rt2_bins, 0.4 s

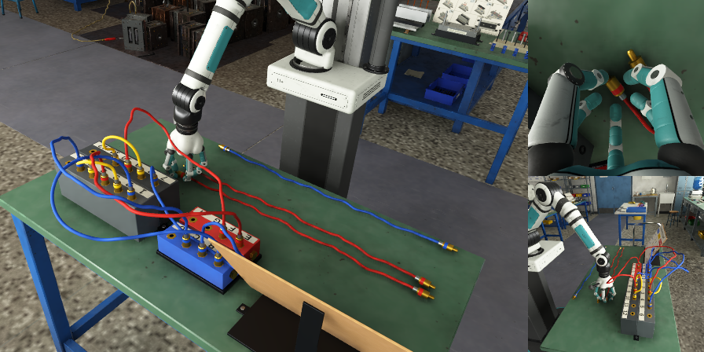R 582 -115 25, 1 -12 -99, -7 99 -12, 42, tips 0 -29 147, 28 -9 147, 17 24 146, -17 23 146, -28 -9 146. Base. Camera 1390 678 798, -70 -44 -57, -57 82 6

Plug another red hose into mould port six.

0 129 126 124 128 128 128 187 128 128 128 128 128 128 128 128 128 128 128 128 128 128 128 128 128 128
